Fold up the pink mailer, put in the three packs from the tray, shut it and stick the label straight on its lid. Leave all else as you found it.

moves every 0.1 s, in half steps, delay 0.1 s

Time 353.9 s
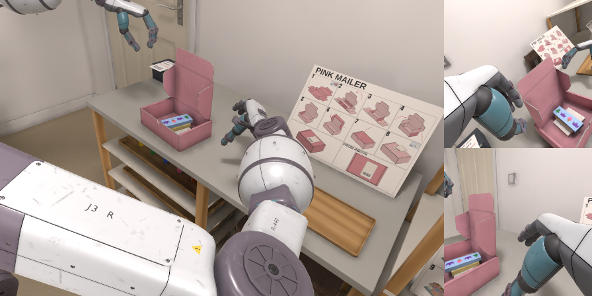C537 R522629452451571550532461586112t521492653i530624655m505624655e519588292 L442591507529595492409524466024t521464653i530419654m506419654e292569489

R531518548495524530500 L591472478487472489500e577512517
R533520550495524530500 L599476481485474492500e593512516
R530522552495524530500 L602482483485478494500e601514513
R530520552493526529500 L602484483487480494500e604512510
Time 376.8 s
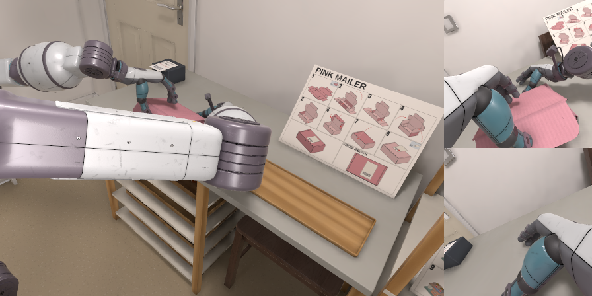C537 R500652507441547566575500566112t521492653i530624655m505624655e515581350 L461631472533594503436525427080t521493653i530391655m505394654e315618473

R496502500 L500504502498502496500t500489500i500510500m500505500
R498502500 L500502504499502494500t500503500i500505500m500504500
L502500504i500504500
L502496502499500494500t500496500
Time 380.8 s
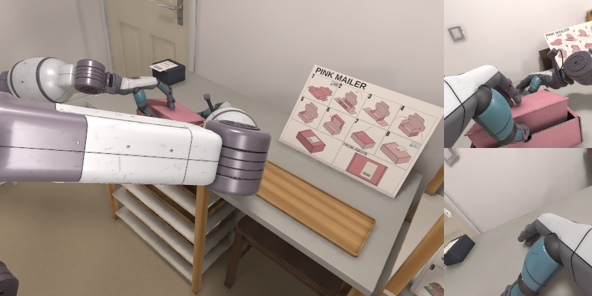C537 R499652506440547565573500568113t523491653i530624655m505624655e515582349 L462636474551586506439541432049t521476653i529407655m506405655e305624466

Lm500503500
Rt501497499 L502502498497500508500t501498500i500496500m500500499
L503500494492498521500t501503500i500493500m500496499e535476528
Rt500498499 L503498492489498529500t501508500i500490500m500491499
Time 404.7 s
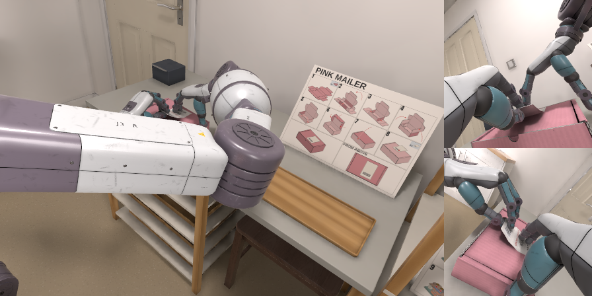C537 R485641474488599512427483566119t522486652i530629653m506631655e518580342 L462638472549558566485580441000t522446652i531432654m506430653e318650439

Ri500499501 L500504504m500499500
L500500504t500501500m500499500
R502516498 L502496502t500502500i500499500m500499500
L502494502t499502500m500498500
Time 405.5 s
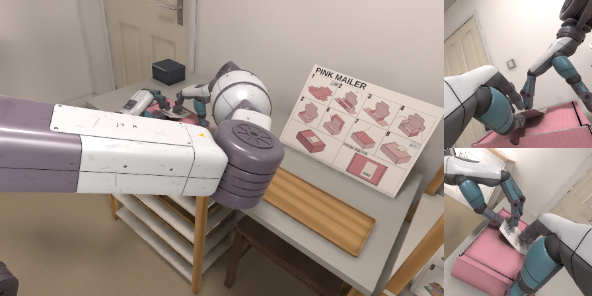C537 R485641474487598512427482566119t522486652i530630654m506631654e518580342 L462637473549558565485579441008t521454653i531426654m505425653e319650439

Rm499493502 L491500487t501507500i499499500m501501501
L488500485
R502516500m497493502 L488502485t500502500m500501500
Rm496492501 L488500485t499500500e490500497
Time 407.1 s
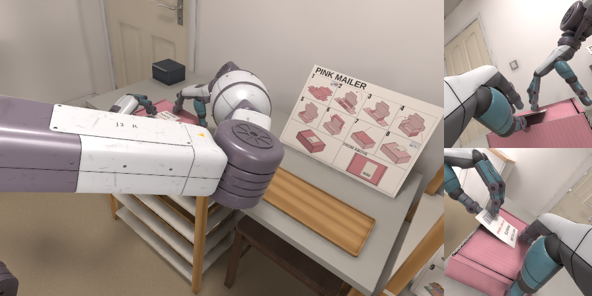C537 R485641474487598513427482566119t522486652i530629654m505631654e518580342 L452636463549558566485579441014t521459654i530424654m506424654e311651435

hold
Rm501493502
hold
Lt500501499
R500512498 Lt500498499i500501500m500502500
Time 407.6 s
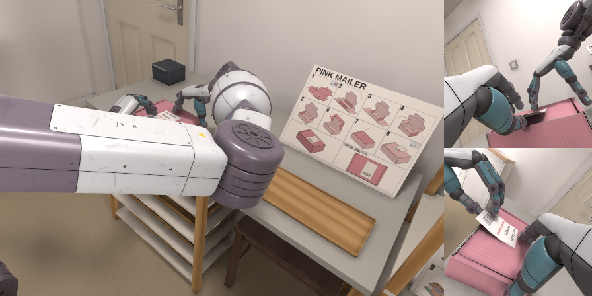C537 R485641475487598513427482566119t522486652i530629654m506631654e518580342 L453637463549558566485579441014t521459654i530424654m506424654e311651435

R500496500494500497500m500492502 L502500502i500504500m500505500
R502478498496500500500 L502498502498498500500t500499500
R511462491498500500500 Lt500501500i500504500m500505500
R523454478500500500500m500503499 L500498498i500504500m500505500
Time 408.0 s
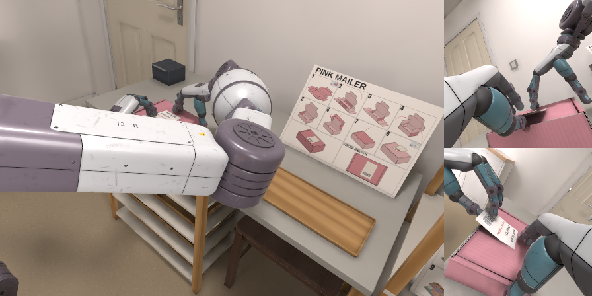C537 R485640474487598512427483566119t522486652i530629654m506624656e518580342 L453637463548558565485579441009t522457653i530427654m506428654e311652435

R539460460500502500500m500506498 Li500504500m500505500
R550468449498502500500m500506498e518478450 Li500504500m500504500
R557474442496502498500e518474444 Li500505500m500503500
R557474444496504498500m500502500e518472450 L502498502t500497499i500501499m500500499
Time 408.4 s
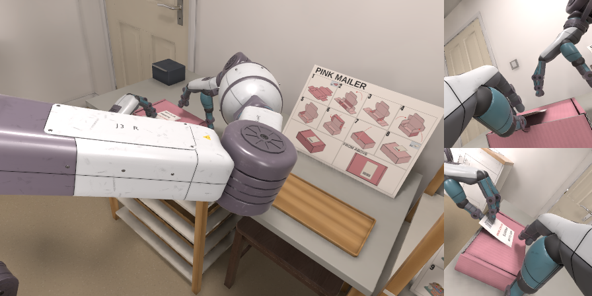C537 R492632467488598512427483567119t522486652i530629654m506629655e521576334 L453636463548558565486579440005t522459653i530432654m506434655e312652434

R550476449 L508490505500496500500t500493498i500502498m500501499
R541478460496502500500 L517480510500494500500t501489497i500504498m500502499
R525490477 L521472512t501490498m500502499
L518468516t500495499i500503499e529494513
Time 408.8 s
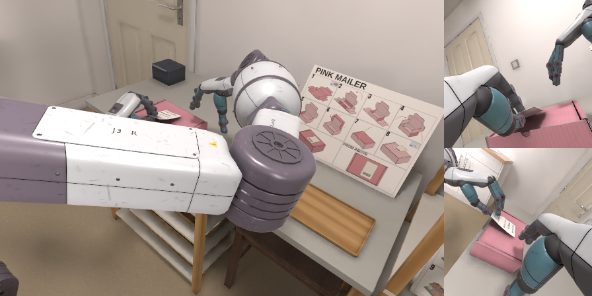C537 R502626457489599511429485568119t522486652i530629654m506631655e524571324 L454634464547558566487579440000t522453652i530435653m506436654e315652434

L516466518500498500500t500496499i500503499m500502499e526492517
L514464520t500496499i500504499e526490517
R500500500 L516464520t500495499e524490517
L518464520i500505498m500502499
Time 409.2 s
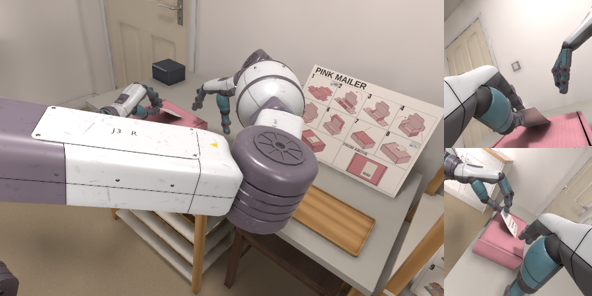C537 R504626456489599509429486569119t522486652i530629654m506631655e524571324 L458627467546558567488579440000t522451652i530436653m506437653e321651437

L521470525t500494498m500503499
L523478529t500493498i499506498
L525488531
L523494529e518490516
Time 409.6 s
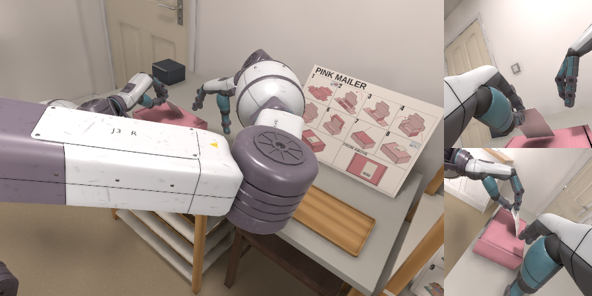C537 R504626456489599509429486569119t522486652i530629654m506631655e524571324 L462621472546559567487579440000t522451652i530436653m506438653e326649440

L514498518t501492498i500506498m501502500
hold
Li500507498
Lm500503499
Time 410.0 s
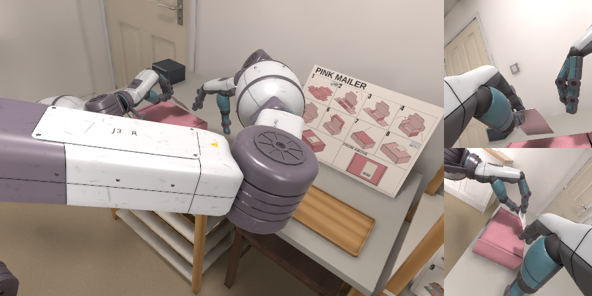C537 R504626456489599509429486569119t522486652i530629654m506631655e524571324 L465620476546559567488579440000t522451652i530436654m506438654e329648442

hold
L500502500t500491497i499507497m500504499
hold
L500500498
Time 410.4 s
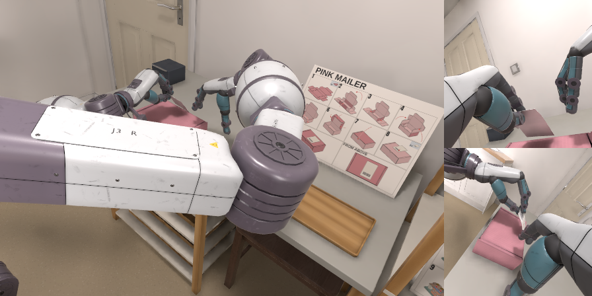C537 R504626456489599509429486569119t522486652i530629654m506631655e524571324 L465620476546558567488579440000t522451653i530437654m506438654e329648442

hold
hold
L498502500
L496516498500498500500
R500500498500500498500 L493530493
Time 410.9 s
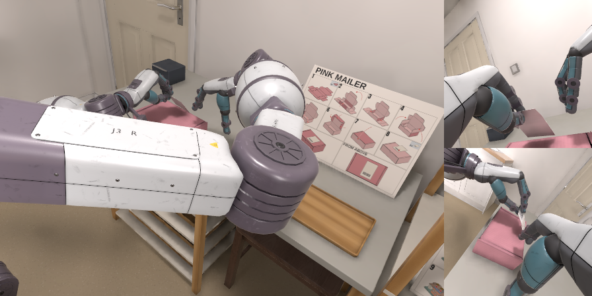C537 R504626456489599509429486569119t522486652i530629654m506631655e524571324 L465620476546558567488579440000t522451653i529437654m506439654e328648442

L491538487500498498500
R498500502 L488538485e481510486
R482506520500498500500 L486538482e479508488
R464514538500496500500 L486536484e479506488
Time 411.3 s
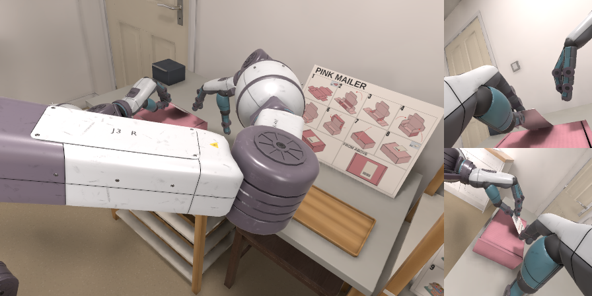C537 R504626456490599510429486569119t522486652i530629654m506631655e524571324 L463627474545558568489579440000t522451653i529437654m506439654e326650438

R450520551500494500500 L487534487e481506486
R446522554500494500500 L489530489e485506488
R446522554500494500500 L491528489e487506491
R450522553502494500500 L493526489
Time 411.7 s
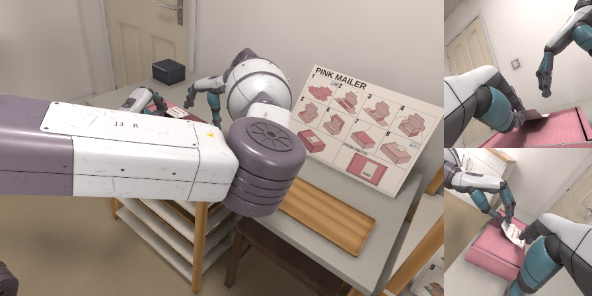C537 R495630465490599509426486566119t522486652i530629654m506631655e522573334 L461634471545558568489579440000t522451653i529437654m506439654e322652436

R459524542 L495518493
R473526529500498500500
R486526517
R495526508e495506508
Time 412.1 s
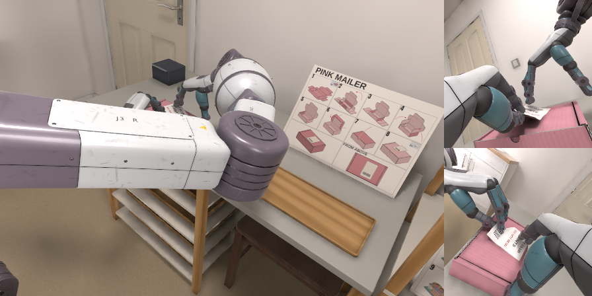C537 R486634473489599509424486564119t522486652i530629654m506631655e518577343 L460637469546557568489579440000t521450652i529436654m506439654e320652435

R500526502e498506502
R502522500e498506500
R500518500
L502508504498500502500
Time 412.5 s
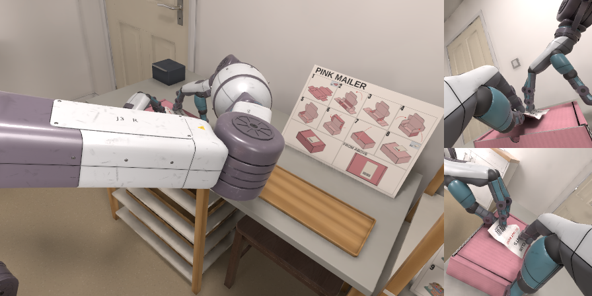C537 R485639474489599509424486564119t522486652i530629654m506632654e517578345 L459637469546557568489579440000t521449652i529435654m506439654e320652435

Rm500498500
Rm500497501
Lt501495499i500507498m500502499
Rm500496501 L501506506t500498500i500502500m500501500
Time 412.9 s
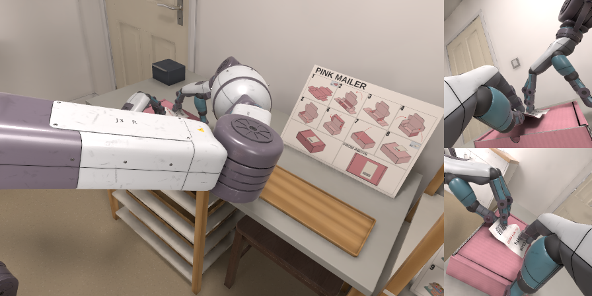C537 R485639474488599510424485563119t522486652i530629654m506632654e517579344 L459637469546558567489579440000t521449652i529435654m506439654e320652435

L501504506t500501500i500500499m500499500
L501502506i500500499
Rm500495501 L500500504t500502500i500500499m500499500
L500498504t500503501i499500500m500498500
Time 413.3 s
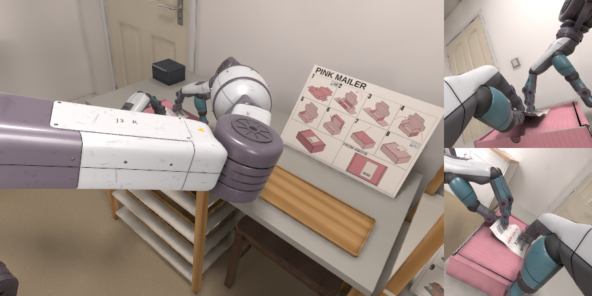C537 R485640474488599510424485564119t522486652i530629654m506632654e517579344 L459637469546558567489579439000t521448651i530433655m506438654e320652435

L500496504t499506501i499498500m500496500
R502502500498500498500 L500496504t499512501i499493499m500490500
Rm500496501 L498496502t499519501i500488499m501482499
R500500500 L498494502t500522501i501489500m500483500
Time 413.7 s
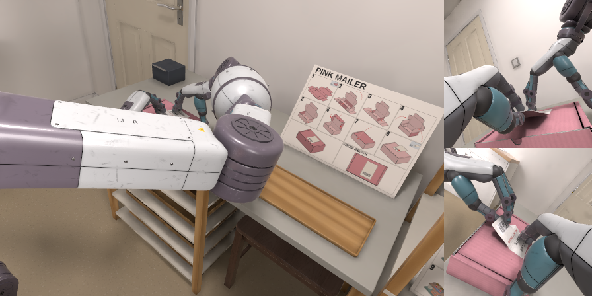C537 R486640474489599510424485563119t522486652i530629654m506629655e517579344 L459636470545558567489579439001t521453652i529430654m506434654e320652435

Lt500518500m500491500
Rm500500501 Lt500512500
Rm500501500 L500498500m500501500
Lt500503500
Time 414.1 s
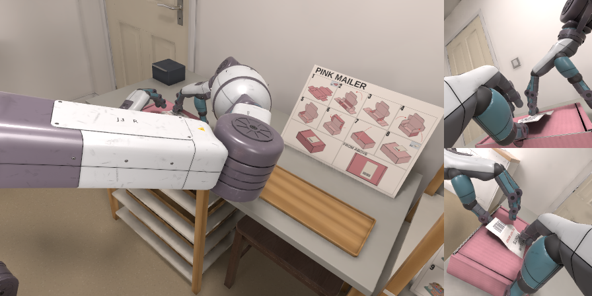C537 R485640474489599509424486563119t522486652i530629654m506628655e517579344 L459635470545558567489579439035t521474652i530419654m506418654e320652435

Rm500501500 Lt500501500
Rm500501500 Lt500498500
Rm500502500 Lt500497501
Lt500496501
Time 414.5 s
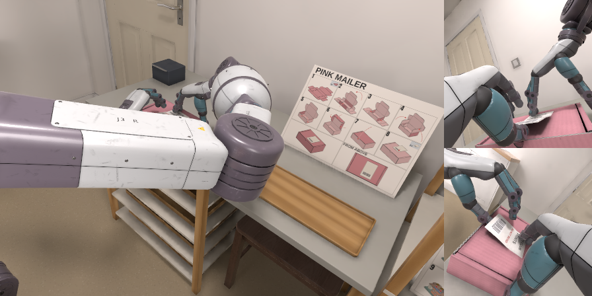C537 R486640474489599509424486564119t522486652i530629654m506629655e517579344 L459635470545558567489579439036t521475652i530419654m506419654e320652435

Rm500501499 Lt500495501
Lt500496500
Lt500496500
hold
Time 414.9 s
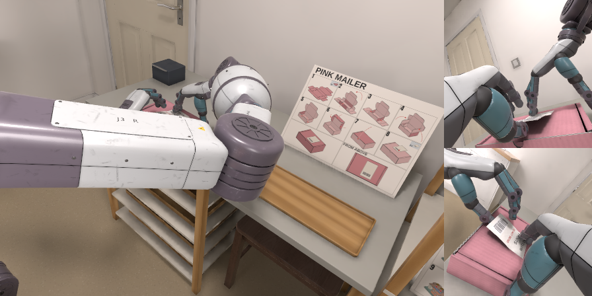C537 R486640474489599509424486564119t522486652i530629654m506630654e517578345 L459635470545558567489579439030t521470653i530419654m506419654e320652435

Lt500497500
hold
hold
hold
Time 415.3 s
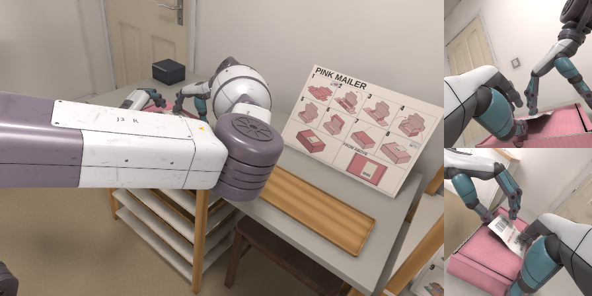C537 R486640474489599509424486564119t522486652i530629654m506630654e517578345 L459635470545558567489579439027t521467653i530419654m506419654e320652435

L502500498500496500500t500501500
L505500494500492500500
L507500493500490500500
L507500495500490500500
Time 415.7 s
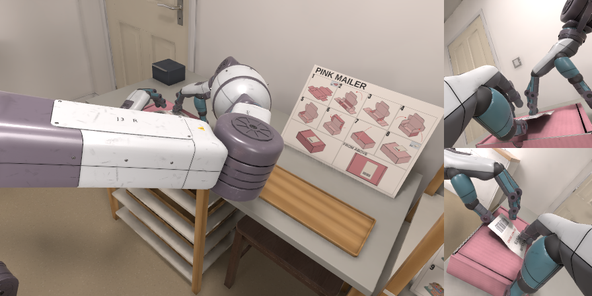C537 R485640474489599509424486564119t522486652i530629654m506630654e517578345 L459635470544558568490579439027t521467653i530419654m506419654e321653434

L505500494500492500500
L505502494500492500500t500501500
hold
hold
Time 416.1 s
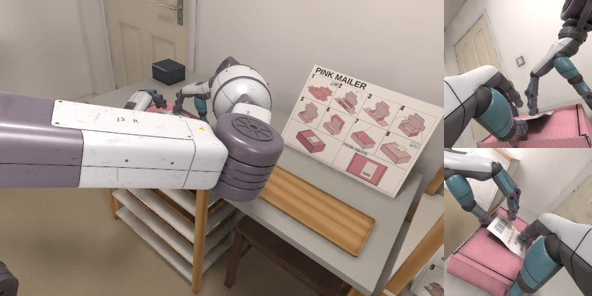C537 R486640474489599509424486564119t522486652i530629654m506630654e517578345 L460635469539558571494579438028t521468653i530419654m506419654e326654431

hold
R505496489
R510494479
R512500479
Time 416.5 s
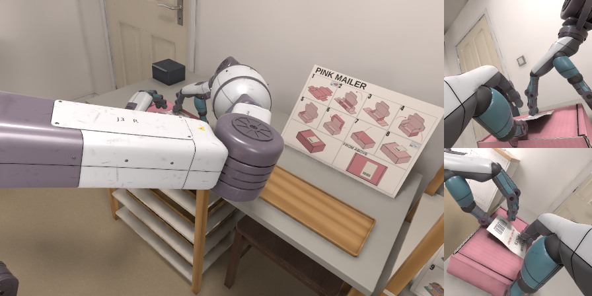C537 R486640474489599509424486563119t522486652i530629654m506630654e518578344 L460635469539558571495579438029t521468653i530419654m506419654e327655430

R508508485
R505514492
R502516498
R500518500
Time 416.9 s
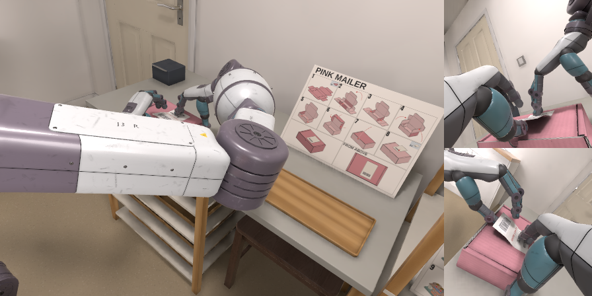C537 R488641470489599509424486564119t522486652i530629654m506631654e519579340 L460635468539558571495579439029t521468653i530419654m506419654e327655430

R500522500 Lt500499499
R500522500m499499501
Rm499498502
R498518502
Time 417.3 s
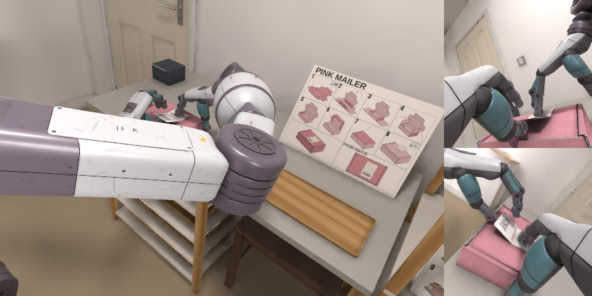C537 R488642470488599512424483563119t522486652i530629654m506632653e518581339 L460635468539558571495579439028t522467653i530419654m506419654e327655430

Rm499496503
L502500500498500502500
L502500502491500507500t500501500e511498507
L504500504484500514500
